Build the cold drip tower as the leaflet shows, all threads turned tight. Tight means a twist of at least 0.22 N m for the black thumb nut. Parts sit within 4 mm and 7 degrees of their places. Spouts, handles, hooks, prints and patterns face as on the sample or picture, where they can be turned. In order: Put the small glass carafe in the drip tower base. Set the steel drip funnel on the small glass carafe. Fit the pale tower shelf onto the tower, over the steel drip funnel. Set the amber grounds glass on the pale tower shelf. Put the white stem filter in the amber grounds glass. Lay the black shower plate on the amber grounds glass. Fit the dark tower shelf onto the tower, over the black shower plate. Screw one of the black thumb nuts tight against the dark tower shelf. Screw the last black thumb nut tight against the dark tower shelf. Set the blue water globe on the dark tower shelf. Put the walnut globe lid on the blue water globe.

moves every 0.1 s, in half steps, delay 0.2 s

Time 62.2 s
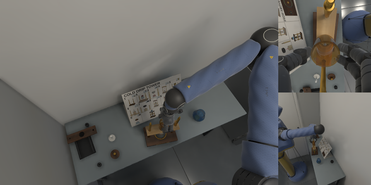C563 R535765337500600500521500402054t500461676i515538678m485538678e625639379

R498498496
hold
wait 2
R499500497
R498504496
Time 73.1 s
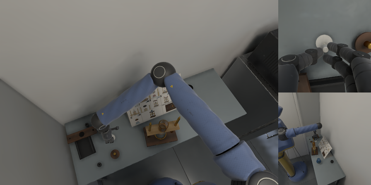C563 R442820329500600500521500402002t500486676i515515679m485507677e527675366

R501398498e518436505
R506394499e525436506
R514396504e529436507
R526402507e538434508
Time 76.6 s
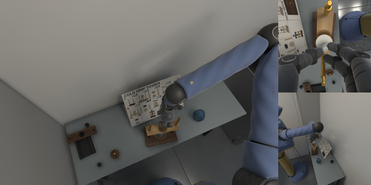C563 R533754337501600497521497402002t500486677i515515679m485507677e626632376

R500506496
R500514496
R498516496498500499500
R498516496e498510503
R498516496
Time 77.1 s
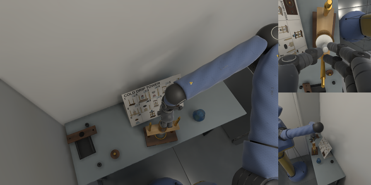C563 R533756337501600497521497402002t500486677i515515679m485507677e625634377

R500516496
R500518496
R499518497498500499500
R499516497
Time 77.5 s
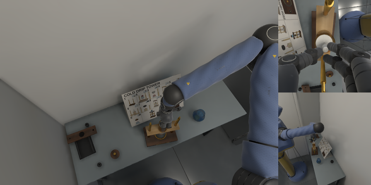C563 R533761336501600496521496402002t500486677i515515679m485507677e624636378

R499516497
R499516497
R498514496
R499508494
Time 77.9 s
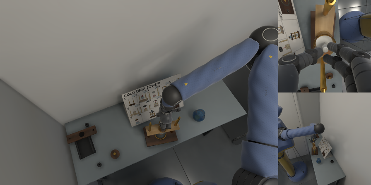C563 R533765337502600495521495402002t500486677i515515679m485507677e622639379

hold
hold
hold
Rt500502499i500496498
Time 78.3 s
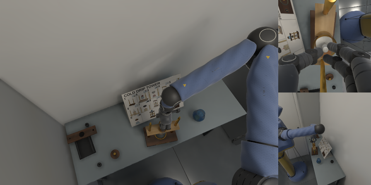C563 R533767336502600495521495402002t500486677i515515679m485507677e622640380

Rt500501500i500499500
Rt500498500i500502500m500502500
Rt500497500i500503500m500503500
R499498497t500496500i500504500m500505500
Rt500494500i500506500m500510501
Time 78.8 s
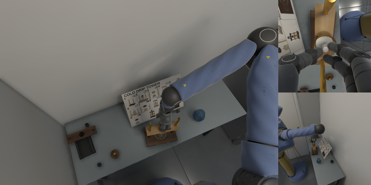C563 R533767336502600495521495402005t500485677i515516679m485507677e622640380

Ri500503499m500510501
Rm500508501
hold
hold
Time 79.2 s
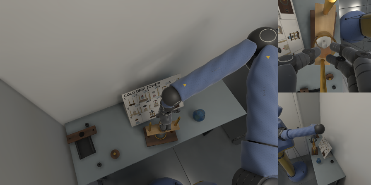C563 R533767337502600495521495402018t500479677i515521678m485517677e622640380

hold
Rm500501500
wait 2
R501488517t500492500i500508500m500509500
R505478541t500483500i500516500m500517500
R511474569t500476500i500523500m500524500e551494487
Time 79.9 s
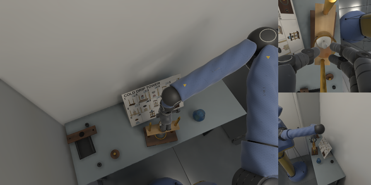C563 R533767337502600495521495402020t500478677i515521678m485521678e623640380

R520478588501498498500t500479500i500522500m500521500e558496487
R534486595e568506486
R547496594503498499500i500507500e572518487
R560506588e578524486
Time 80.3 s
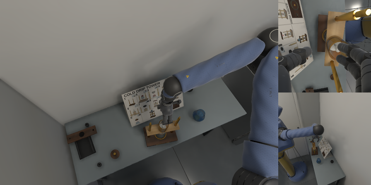C563 R536762353502600495522495403069t500453677i515545678m485545678e635639377

R568516579504498500500e582530483
R575524572e581536481
R577528568503498499500e577538480
R580532565503498499500e571536479
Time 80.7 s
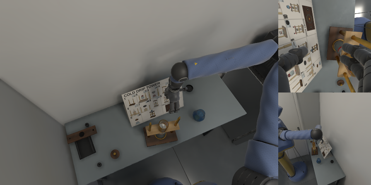C563 R550765372502600496523495403076t500450677i515548678m485548678e652645373

R580534565e569536477
R580536565503498499500e564538477
R577536565e556536479
R574536566504498500500e549532479
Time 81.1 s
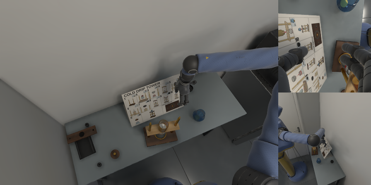C563 R565771385501600496524496403076t500450677i515548678m485548678e663650369

R572538569
R568540572504498498500
R560540576504498498500e522544495
R554542579
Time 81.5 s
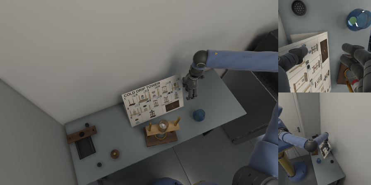C563 R583781403501600497526497403076t500450677i515549678m485548678e676659364

R551544584504498500500
R542548586
R535554579
R524562563504498500500
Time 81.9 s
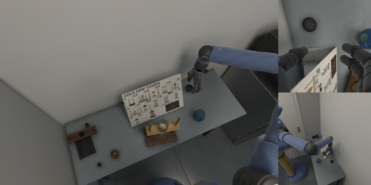C563 R595791421501600498527498404076t500450677i515549678m485548678e676666365

R517572548e464520522
R509584527
R502592511504498500500
R497580501e476548515
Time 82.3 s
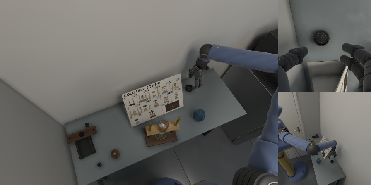C563 R601806434501600498528498404076t500450677i515549678m485548678e669670369

R497558498e490548508
R496530495
R499508494
hold
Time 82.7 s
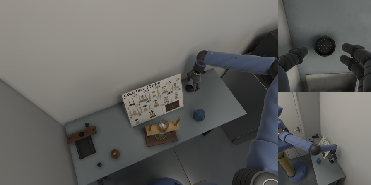C563 R601822435501600499529499404076t500450677i515549678m485548678e667678371

hold
hold
hold
R497510498e492520505
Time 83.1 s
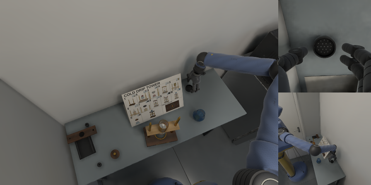C563 R601823435501600500529500404076t500450677i515549678m485548678e667678371

R497524498e492536505
R499532497
R498532499
R497524498
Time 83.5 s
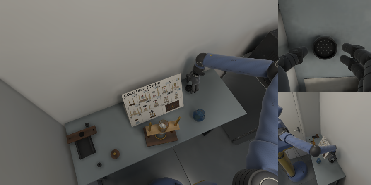C563 R601828435501600500529499404076t500450677i515549678m485548678e667682371

R498518496
R499506497
hold
hold
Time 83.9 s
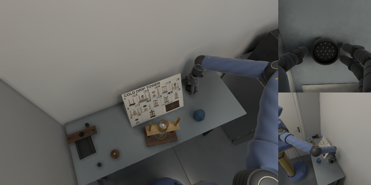C563 R600832435501600500529500404076t500450677i515549678m485548678e665684372

R499498497500498500500
hold
hold
Rt500504500i500496500m500496500
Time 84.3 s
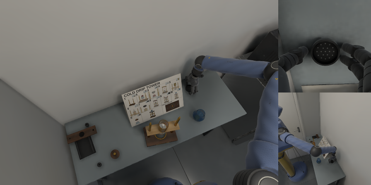C563 R600833435500600500530500405076t500450677i515549678m485548678e665685372

Rt500505500i500495500m500495500
Rt500505500i500495500m500495500
Rt500505500i500495500m500495500
Rt500505500i500495500m500495500
Rt500505500i500495500m500495500
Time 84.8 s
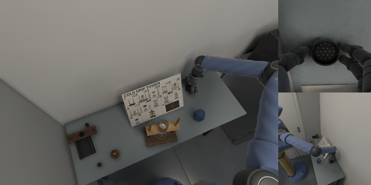C563 R600833435500600500530500405067t500455677i515544678m485544678e665685372

Rt500505500i500495500m500495500
Rt500501500i500499500m500499500
Rt500506498i500497499m500497499
Rt500510498i500493499m500494499
Rt500513497i500490498m500491498
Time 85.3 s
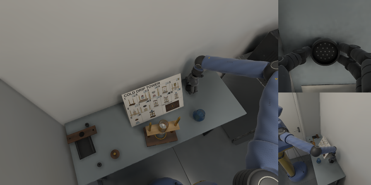C563 R600832435500600500530500405060t500458677i515540678m485540678e665684372

hold
Rt500512497i500489498m500490498
Rm500490499
hold
R500494496t500512498
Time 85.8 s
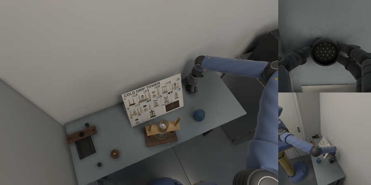C563 R600833435500600500530500405057t500460676i515540678m485539678e665685372

R500480496
R499460497
R498432499
R499412497
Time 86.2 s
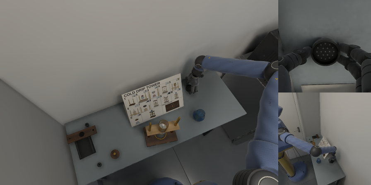C563 R601830435500600500530500405057t500460676i515539678m485539678e667683371

R499398494e525466487
R496394491e519462488
R492396483
R483404470
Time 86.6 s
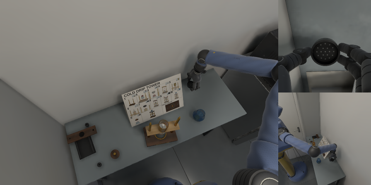C563 R600812435500600501530501405057t500460676i515539678m485539678e673676368

R475418453
R467430436
R456442424
R446452418497502501500e501482498
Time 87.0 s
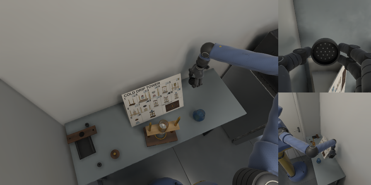C563 R597793428500600501530501405057t500460676i515539678m485539678e678671364

R438458418
R433460419
R428462423
R424460426
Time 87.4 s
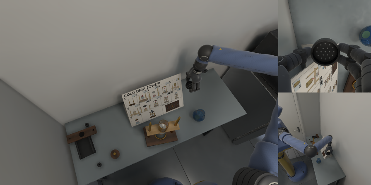C563 R585783411500600501529501404057t500460676i515539678m485539678e677668365

R422462429e457476523
R421462431e446462525
R423462432e443450523
R423462432e441458522
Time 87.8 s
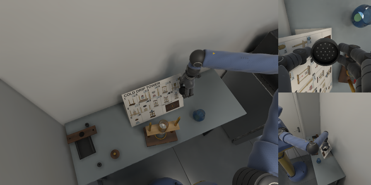C563 R569775396500600501529500404057t500460676i515539678m485539678e668662369

R422462429e441472522
R422464429499498502500e436460519
R427466425e428442513
R433468419e431450511
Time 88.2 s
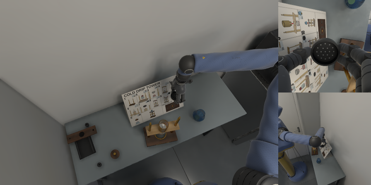C563 R552767382500600501529501404057t500460676i515539678m485539678e653652374

R440472412
R449476406
R465484399
R477492395e455488507
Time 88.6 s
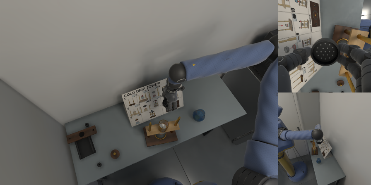C563 R539762365500600501530501405057t500460676i515539678m485539678e638643377

R488500400e461492506
R496506410e468500506
R500516433e481510507
R501520461
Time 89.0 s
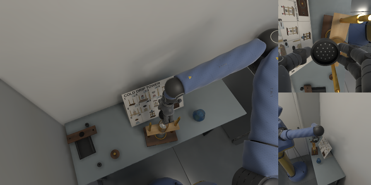C563 R534761344500600501530501405057t500460676i515539678m485539678e628640379

R503514481
R501504491
hold
hold
